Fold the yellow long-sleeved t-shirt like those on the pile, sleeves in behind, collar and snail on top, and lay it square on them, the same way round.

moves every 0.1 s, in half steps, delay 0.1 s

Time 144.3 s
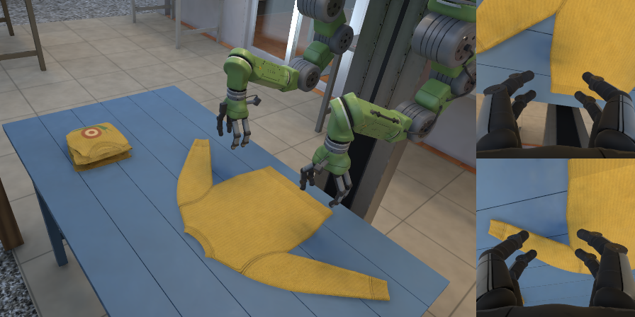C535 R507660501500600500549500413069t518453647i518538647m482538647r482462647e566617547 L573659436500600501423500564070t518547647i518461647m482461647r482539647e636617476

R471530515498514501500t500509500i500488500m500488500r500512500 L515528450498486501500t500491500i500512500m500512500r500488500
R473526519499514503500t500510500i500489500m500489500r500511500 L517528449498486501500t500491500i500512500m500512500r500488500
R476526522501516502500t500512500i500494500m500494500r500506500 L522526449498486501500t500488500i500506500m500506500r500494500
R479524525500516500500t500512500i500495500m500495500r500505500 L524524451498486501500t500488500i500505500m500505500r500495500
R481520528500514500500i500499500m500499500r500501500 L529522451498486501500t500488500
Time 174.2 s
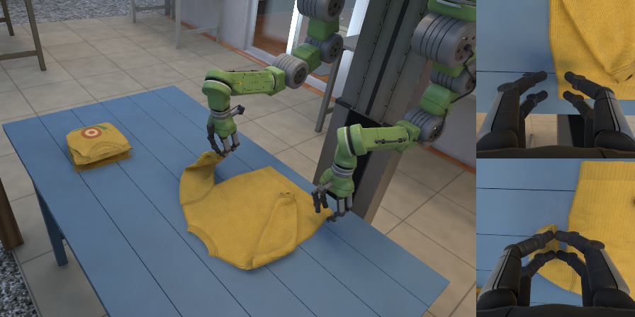C535 R506667492513598517572503431000t518491644i518506643m482507643r482492643e554610535 L584681445500600500435500576026t519521646i518479646m482479646r482521647e651623484

R540500481497478503500
R538502482497478503500
R537502484498478505500
R538502486498478505500
R536504487498480505500
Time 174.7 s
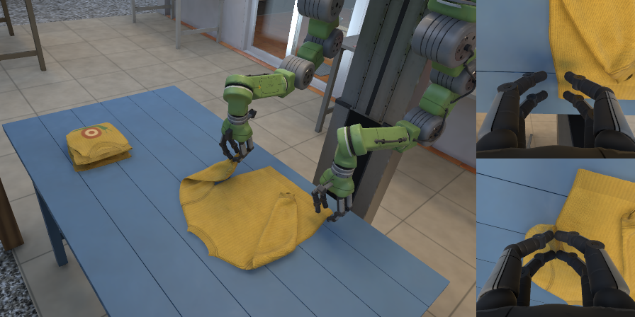C535 R515667488505598517584505447000t518491644i518506643m482507643r482492643e560612538 L584681445500600500435500576026t519521646i518479646m482479646r482521647e651623484

R536506489496480506500
R534508489496480508500
R535508491496480508500
R535508491496480508500
R533510492496480508500
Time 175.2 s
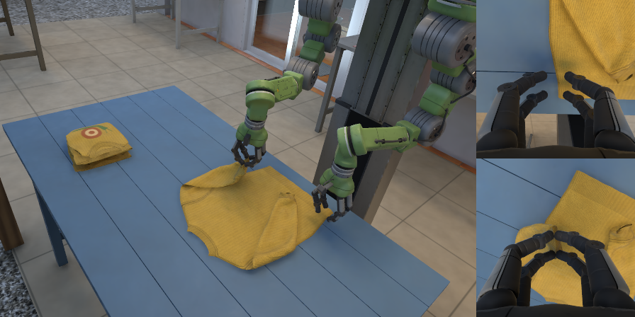C535 R523669485496599514592509461000t518491644i518506643m482507643r482492643e564614542 L584681445500600500435500576026t519521647i518479646m482479646r482521647e651623484

R534512494498480505500
R534512494498480505500
R533512492496480506500
R531512493496482508500
R531512491496482508500
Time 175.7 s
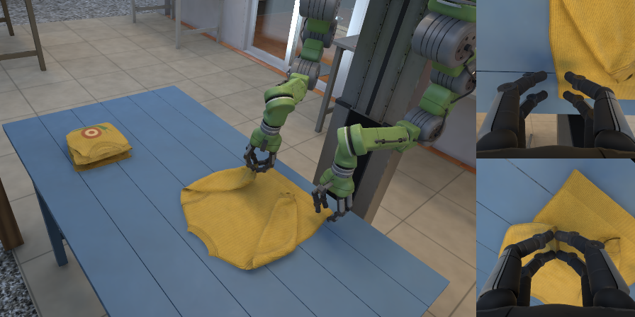C535 R533672483487599510597515480000t518491644i518506643m482507643r482492643e569617548 L584681445500600500435500576026t519521646i518479646m482479646r482521647e651623484

R531512491496482508500
R531516491498484507500
R531518491498484507500
R528518490496484508500
R529518491496486508500
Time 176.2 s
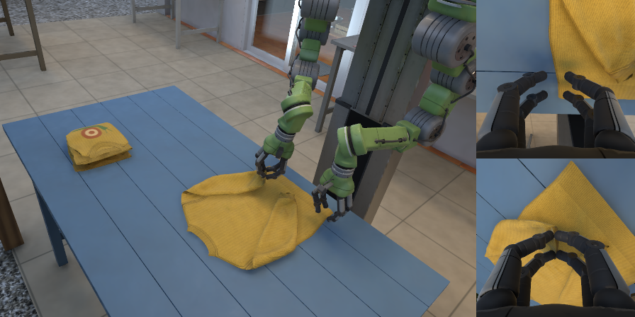C535 R540677480478597505597522494000t518491644i518506643m482507643r482492643e569619552 L584681445500600500435500576026t519521647i518479646m482479646r482521647e651623484

R527520492496486508500
R525520493496486506500
R525520493498488505500
R524520491498488507500
R523520492498488507500
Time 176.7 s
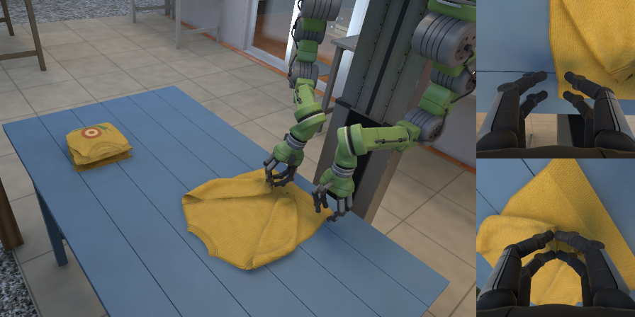C535 R547682478472596500596528504000t518491644i518506643m482507643r482492643e569621554 L584681445500600500435500576026t519521647i518479646m482479646r482521647e651623484

R521520492498490505500
R519518493497490503500
R518514496497492503500
R512508498499494503500
hold
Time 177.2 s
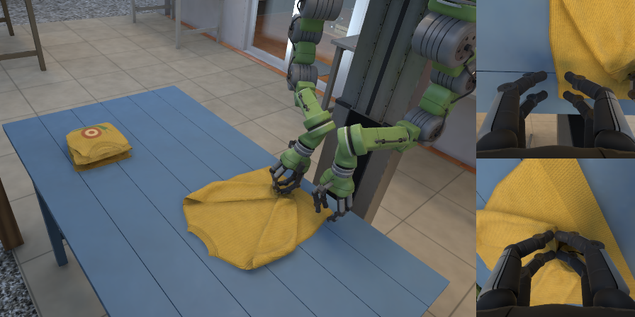C535 R552686476468595496594533512000t518491644i518506643m482507643r482492643e568623555 L584681445500600500435500576026t519521647i518479646m482479646r482521647e651623484

R500500500500500500500
hold
hold
R501500502
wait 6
Rt500519490i500475485m500474484r500527484
Rt500504498i500494497m500492496r500508496
Rt500491502i500511503m500510503r500490503
Rt500488503i500516504m500514504r500486504
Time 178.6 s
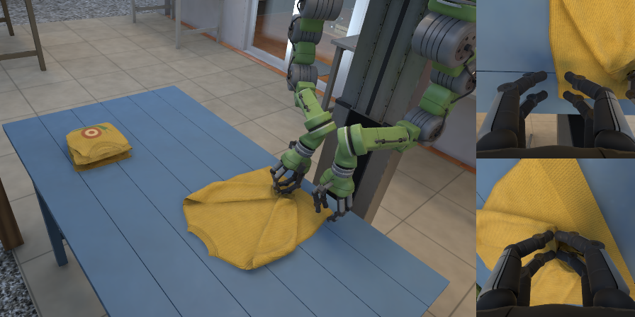C535 R552687476468595496594532512000t518490644i518506643m482508643r482492643e568623555 L584681445500600500435499576026t519521647i518479646m482479646r482521647e651623484

Rt500487503i500518505m500517504r500484504
Rt500494501i500510502m500510502r500491502
Ri500503500m500503500r500497500
hold
R501498502i500499500r500501500
R501496502
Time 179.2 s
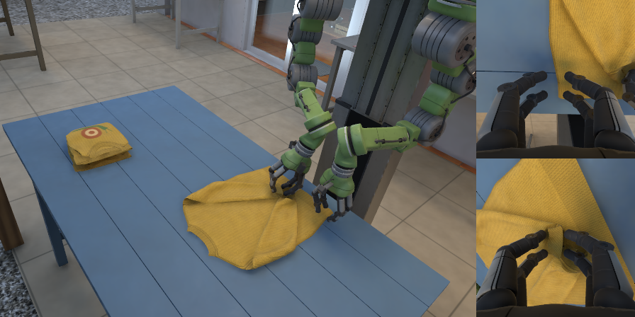C535 R552686476468595496594532512027t518479646i518522646m482521647r482478647e568623555 L584681445500600500435499576026t519521647i518479646m482479646r482521647e651623484

R503494501
R503492501
R503488501499502498500
R500486500500504494500
R497484499499506492500
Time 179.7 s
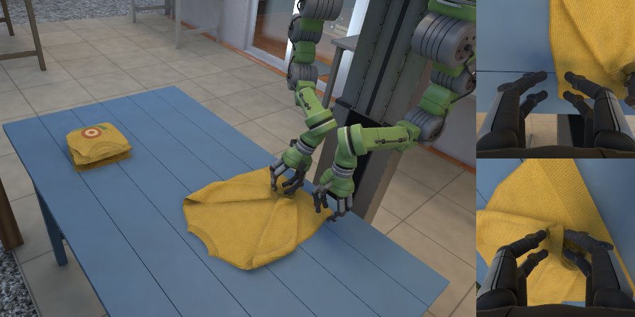C535 R552684476470595496595531511027t518479646i518521647m482521647r482479647e569623555 L584681445500600500435499576026t519521647i518479646m482479646r482521647e651623484

R497482499498508490500
R497480499500508487500
R496480500499508485500
R495482498499512485500
R492484496499514485500
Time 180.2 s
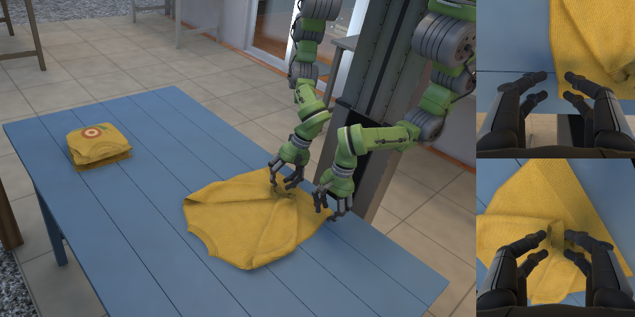C535 R551679475481598497598519503027t518479646i518521647m482521647r482479647e569621554 L584681445500600500435499576026t519521647i518479646m482479646r482521647e651623484

R488484490498516488500
R483486483498518490500
R474486469499522492500
R467488457499522492500
R459488447499524492500
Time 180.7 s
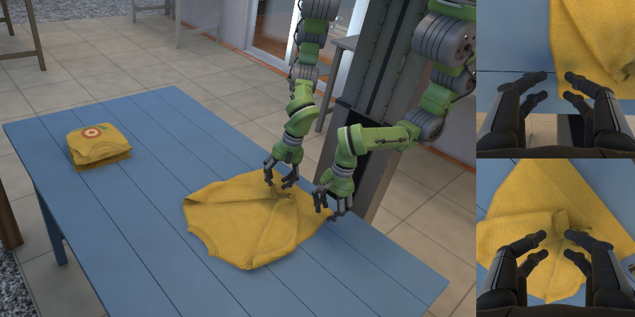C535 R546676469490599499598510485027t518479646i518521647m482521647r482479647e568621545 L584681445500600500435500576026t519521647i518479646m482479646r482521647e651623484

R454488440501524491500
R455488436501524491500
R458490432499524492500 L500502500
R465494434498524494500 L499502503
R471496438498524494500 L500502504
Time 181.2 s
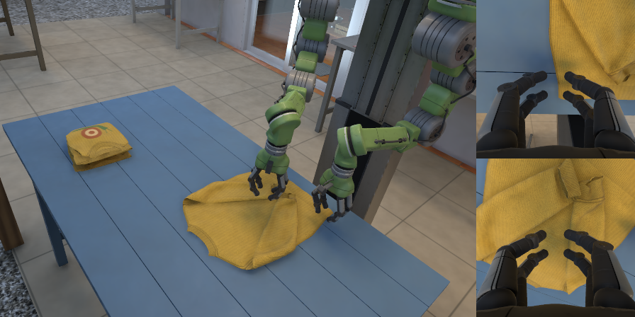C535 R535674451498600501593502463027t518479646i518521647m482521647r482479647e560618524 L584681445500600500435500576026t519521647i518479646m482479646r482521647e651623484

R480498441499524496500 L500502504
R487498443497522499500 L500502504
R495500440498520501500 L500504504
R500504436498518501500 L500504506
R502504435498518501500 L500504506
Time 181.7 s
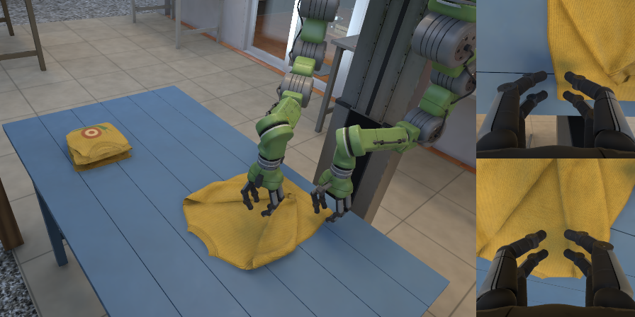C535 R532674435500600501584500446027t518479646i518521647m482521647r482479647e556615507 L584682446500600500435500576026t519521647i518479646m482479646r482521647e651624484

R504506437498518501500 L500502504
R508506440498518501500 L500502504
R509506443498518501500 L500504504
R510506447498516501500 L498504505
R512508451498516501500 L498504507499500498500
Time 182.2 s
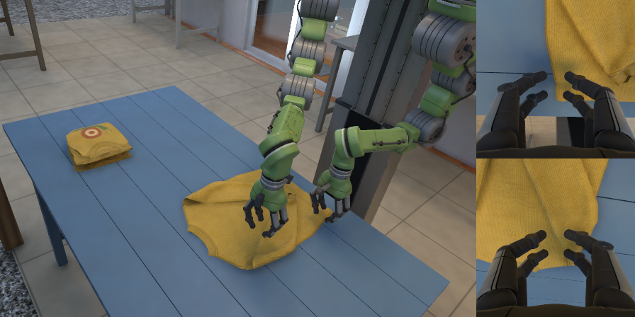C535 R534676418500600501574501433027t518479646i518521647m482521647r482479647e554609492 L584683447500600500435500576026t519521647i518479646m482479646r482521647e651624484

R510510458498514501500
R510512464498512501500 L500502504
R512514468497508499500 L500502504
R511516472497506499500 L500504506
R509518478498506501500
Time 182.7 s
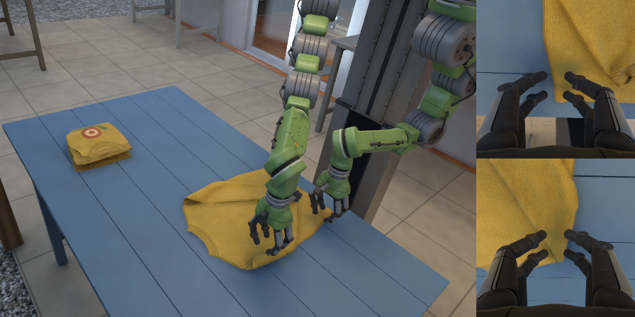C535 R537680408500600501567500426027t518479646i518521647m482521647r482479647e554601481 L583684448501600500435500576026t519521647i518479646m482479646r482521647e651624483

R508516480498506501500
R505508490498504501500 L499500503
hold
R501500502
L501498504
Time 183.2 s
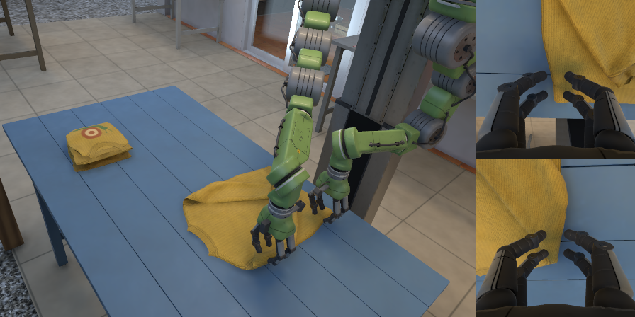C535 R538683405500600500565500424027t518479646i518521647m482521647r482479647e554597477 L583685448501600500435500576026t519521646i518479646m482479646r482521647e651624483

hold
hold
hold
R500498504
R500496506 L500498504
hold
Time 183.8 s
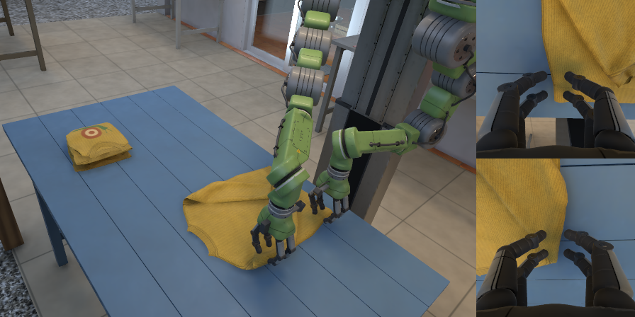C535 R538683405500600500565500424027t518479646i518521647m482521647r482479647e554597477 L583685448501600500435500576026t519521646i518479646m482479646r482521647e651624483

hold
hold
hold
Re500502500 L501498502e500502500
Re501512502 Le501510502
Re501522504 Le500516500
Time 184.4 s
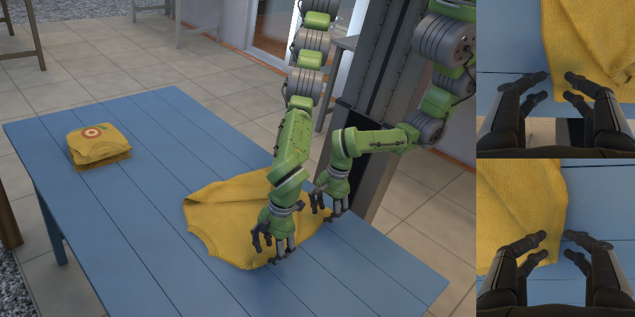C535 R538682405500600500565500424027t518479646i518521647m482521647r482479647e554599478 L583685448501600500435500576026t519521646i518479646m482479646r482521647e651625483

R500496504e501524504 Le500516500
Re501516502 Le497512499
Re500510500 Le497508499
R501500504e499506498 Le497506499
Re499504498 Le499504498
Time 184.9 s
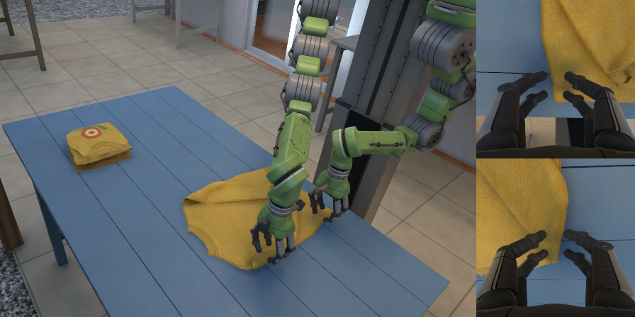C535 R538682405500600500565500424027t518479646i518521647m482521647r482479647e554603479 L583684448501600500435500576026t519521647i518479646m482479646r482521647e651628483

Re499504498 Le500504500
Re501514502 Le500510500
Re501518502
hold
hold
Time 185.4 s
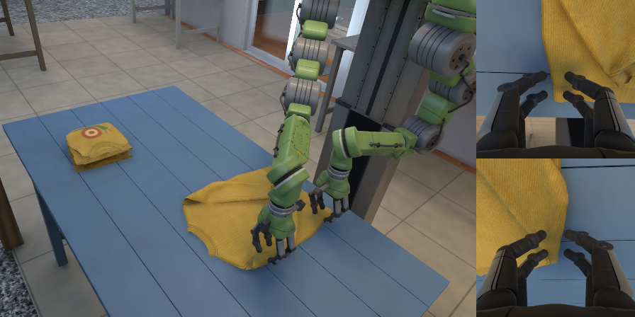C535 R538682405500600500565500424027t518479646i518521647m482521647r482479647e554606480 L583685448501600500435500576026t519521647i518479646m482479646r482521647e651630483

hold
hold
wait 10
R501504502 L501502502
R501508502 L501506502
R503512503 L501510504
